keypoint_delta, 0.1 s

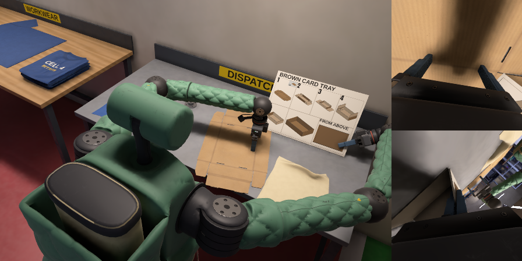R 701 1006 1074, -85 50 15, -43 -50 -75, 3. L 310 1038 1127, 1 100 0, 32 0 95, 110. Base. Camera 1054, 1 65 76, 100 -2 0

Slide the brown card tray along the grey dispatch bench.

R506501497499498496503503503 L500501500500501500500500500
